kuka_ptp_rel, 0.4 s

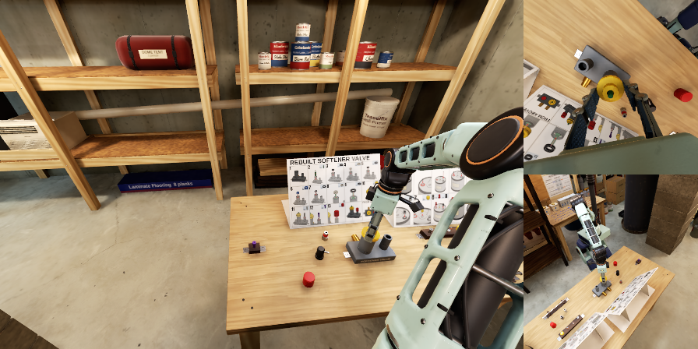R joints 54 37 29 93 -21 56 -69, 471 -294 131, 0 0 -100, -78 63 0, 55. Torso joints 301. Base. Camera 8 128 697, 83 -7 -56, -8 -100 0

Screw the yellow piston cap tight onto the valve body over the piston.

PTP_REL {A1 -7.45, A2 -1.75, A3 -11.05, A4 -0.26, A5 8.43, A6 -1.41, A7 39.13}
GRIP(45.9)
